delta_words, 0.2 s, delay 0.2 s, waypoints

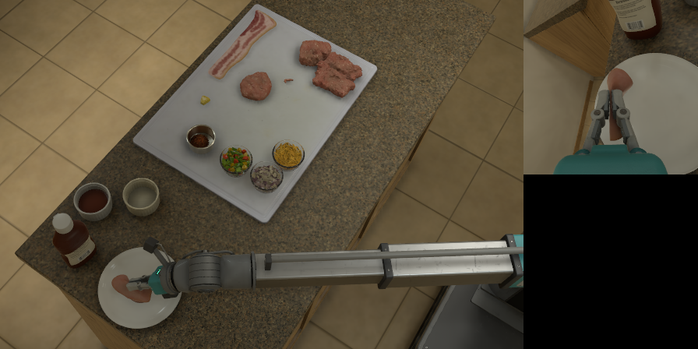R -227 1351 441, -85 53 3, 32 45 83, 3. Camera 1443, 4 88 48, 100 -5 0

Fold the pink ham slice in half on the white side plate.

R left 2 up 6 near 10 tipnear 14 cw 5 tipleft 2 open 3
